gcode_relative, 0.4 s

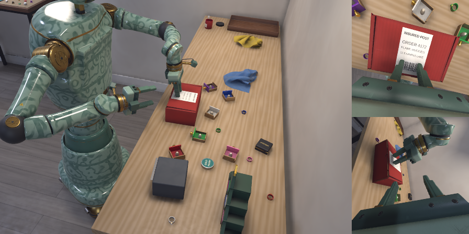R 452 -166 178, 66 74 -11, 16 1 99, 66. L 524 4 100, 18 1 -98, 7 -100 1, 34. Base. Camera 765 -1054 854, -17 75 -64, 96 26 4

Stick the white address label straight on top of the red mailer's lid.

T2 G91 G1 X-7.3 Y-0.6 Z-9.5
